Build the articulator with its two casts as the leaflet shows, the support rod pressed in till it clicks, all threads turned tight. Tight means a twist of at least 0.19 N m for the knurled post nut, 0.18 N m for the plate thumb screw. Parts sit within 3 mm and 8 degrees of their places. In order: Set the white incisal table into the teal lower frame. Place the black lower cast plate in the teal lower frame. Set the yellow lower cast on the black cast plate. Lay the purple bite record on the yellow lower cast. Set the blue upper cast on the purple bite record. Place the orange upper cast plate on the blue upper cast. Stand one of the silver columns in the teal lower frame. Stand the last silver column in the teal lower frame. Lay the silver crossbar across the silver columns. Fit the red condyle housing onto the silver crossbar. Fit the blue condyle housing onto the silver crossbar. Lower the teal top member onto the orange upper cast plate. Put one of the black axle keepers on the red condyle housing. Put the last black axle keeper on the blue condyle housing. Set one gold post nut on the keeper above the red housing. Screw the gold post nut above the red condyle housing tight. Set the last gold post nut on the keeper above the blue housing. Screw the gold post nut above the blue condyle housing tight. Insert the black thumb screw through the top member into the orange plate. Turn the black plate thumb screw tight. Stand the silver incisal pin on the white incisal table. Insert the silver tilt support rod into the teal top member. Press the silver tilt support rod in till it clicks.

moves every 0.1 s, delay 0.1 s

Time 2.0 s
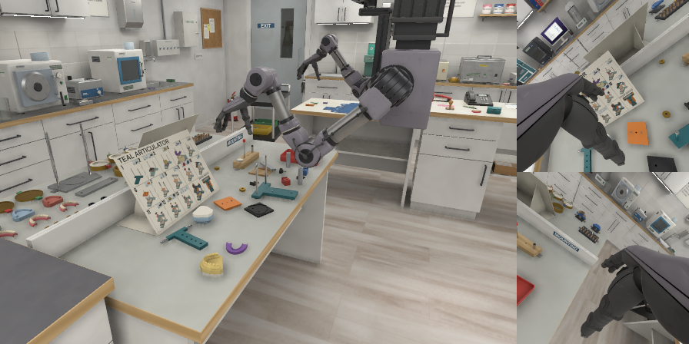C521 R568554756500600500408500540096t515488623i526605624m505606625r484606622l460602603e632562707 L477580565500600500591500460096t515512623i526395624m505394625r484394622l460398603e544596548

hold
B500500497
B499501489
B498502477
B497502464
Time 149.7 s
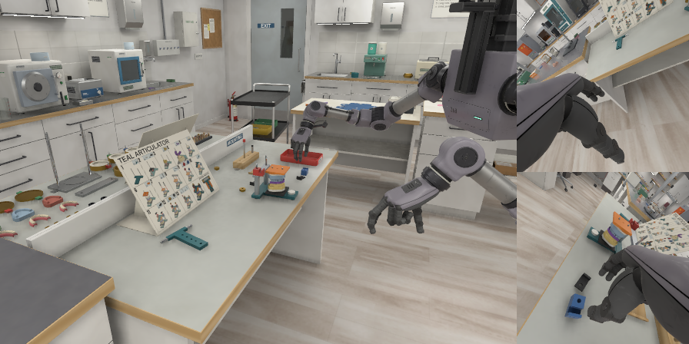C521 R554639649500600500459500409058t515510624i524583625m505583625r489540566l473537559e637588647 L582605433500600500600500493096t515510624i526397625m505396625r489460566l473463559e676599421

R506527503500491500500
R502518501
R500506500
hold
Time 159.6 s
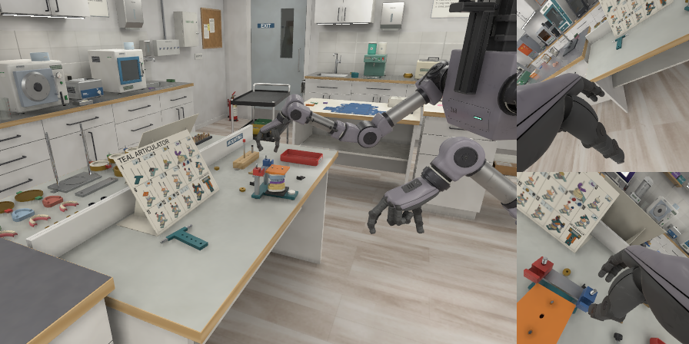C521 R508609608499600500406499534051t515514624i523580626m505580625r489540566l473538560e607590592 L582605433500600500600500493096t515510624i526397625m505396625r489460566l473463559e676599421

hold
hold
hold
B502500501
B509503505
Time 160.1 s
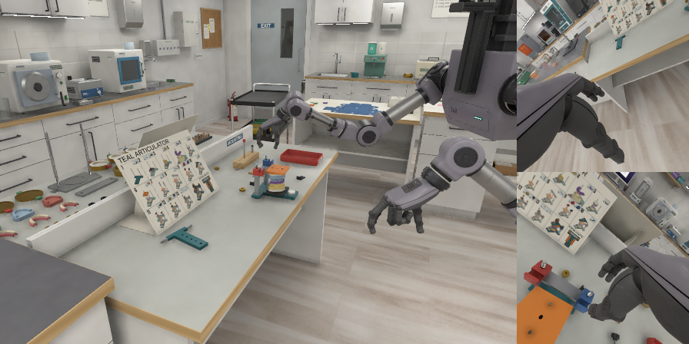C521 R508608608499600500406499534051t515514624i523580626m505580625r489540566l473538560e606590592 L582605433500600500600500493096t515510624i526397625m505396625r489460566l473463559e676599421

B520507510
B531511515
B542515519
B550518523
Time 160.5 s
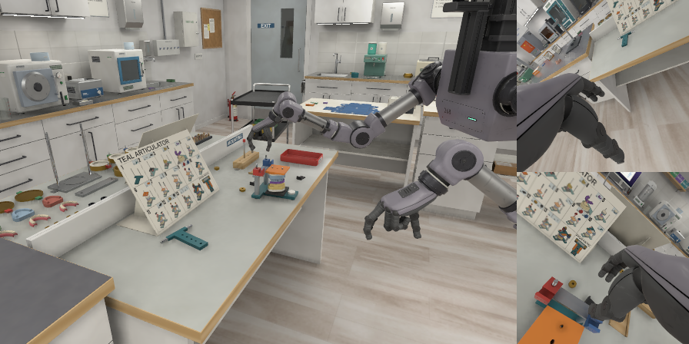C521 R491608593499600500404499529051t515514624i523580626m505580625r489540566l473538560e593590583 L574605421500600500600500498096t515510624i526397625m505396625r489460566l473463559e669599415

B556521526
B560522528
B564524530
B564524531
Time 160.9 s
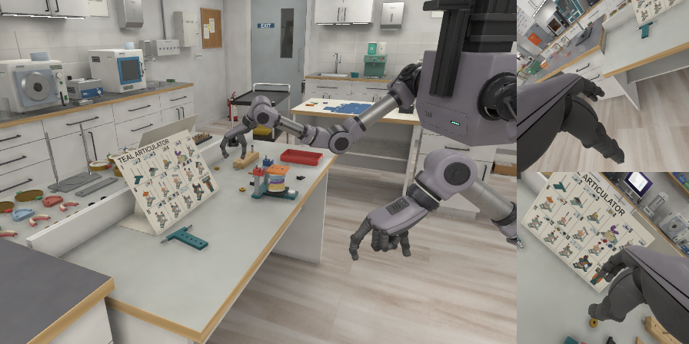C521 R466608567499600499402499522051t515514624i523580626m505580625r489540566l473538560e566590563 L561605402499600500600501505096t515510624i526397625m505396625r489460566l473463559e655599402

B563523530
B561523529
B557521527
B551519524
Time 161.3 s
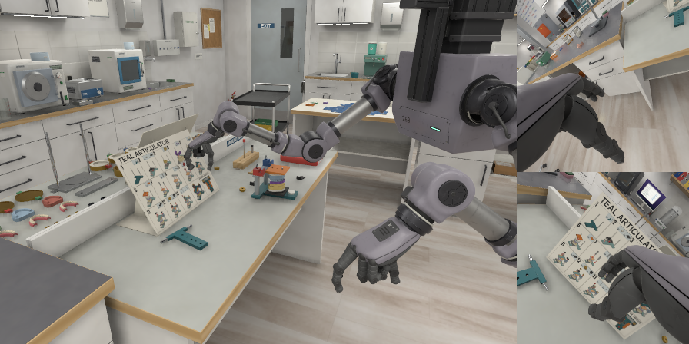C521 R437608532499600499401499513051t515514624i523580626m505580625r489540566l473538560e539590540 L547605376499600500599501515096t515510624i526397625m505396625r489460566l473463559e642599387

B542515520
B533512516
B524508512
B513505506
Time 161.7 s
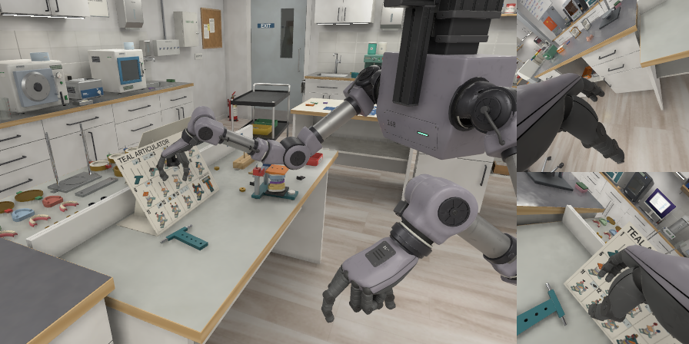C521 R425608515499600499400499508051t515514624i523580626m505580625r489540566l473538560e525590525 L541605364499600500598501519096t515510624i526397625m505396625r489460566l473463559e635599377

hold
hold
hold
hold
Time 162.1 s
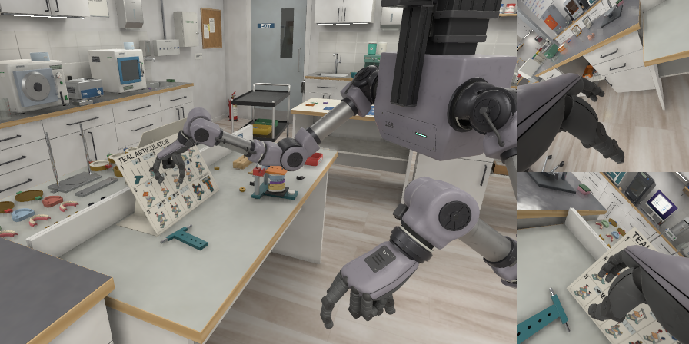C521 R425608515499600499400499508051t515514624i523580626m505580625r489540566l473538560e524590524 L542605364500600500598500519096t515510624i526397625m505396625r489460566l473463559e635599377

hold
R503507497500494500500t500499500i500501500m500501500
R506516494500487500500
R509527490500479500500i500501500
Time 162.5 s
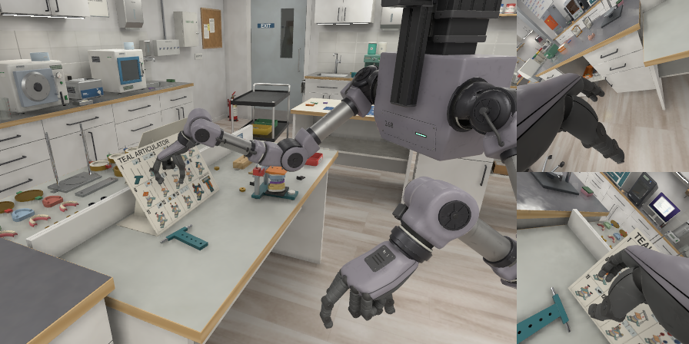C521 R426611514499600499400499500052t515513624i524580626m505581625r489540566l473538560e526592525 L542605364500600500598500519096t515510624i526397625m505396625r489460566l473463559e635599377

R511532487500474500500
R513536486500471500500
R514540485500468500500
R514540485500468500500
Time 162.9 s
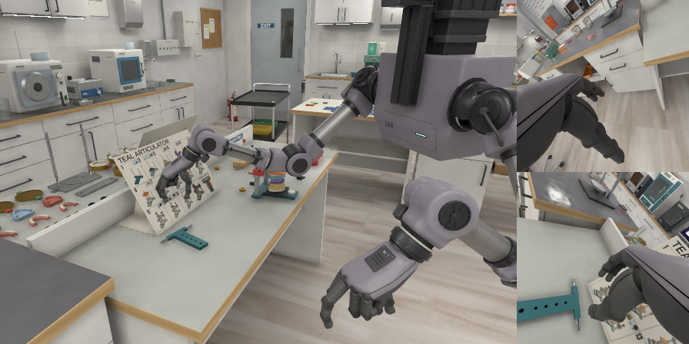C521 R431626508499600500408499460053t515513624i524581626m505581625r489540566l473538560e530597530 L542605364500600500598500519096t515510624i526397625m505396625r489460566l473463559e635599377

R514540484500468500500
R513539485500470500500
R511537487500472500500
R508533492500481500500
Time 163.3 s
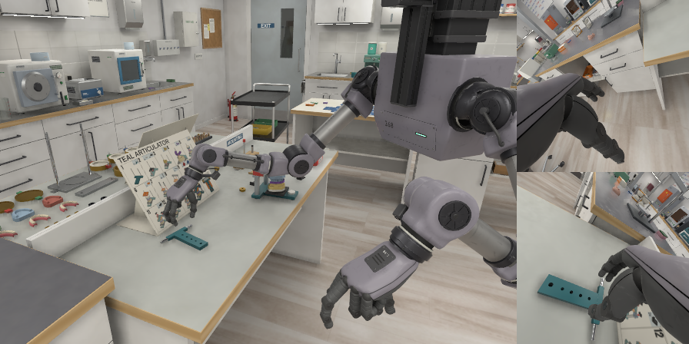C521 R437644501500600500437500422053t515513624i524581626m505581625r489540566l473538560e531598531 L542605364500600500598500519096t515510624i526397625m505396625r489460566l473463559e635599377

R504526496500491500500
R502516499
R500505499500499500500
hold
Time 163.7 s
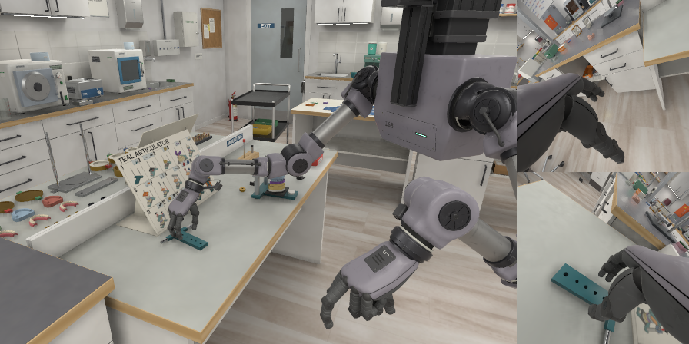C521 R438650501500600500441500419053t515513624i524581626m505581625r489540566l473538560e530597531 L542605364500600500598500519096t515510624i526397625m505396625r489460566l473463559e635599377

hold
hold
hold
R500510500
R500519500
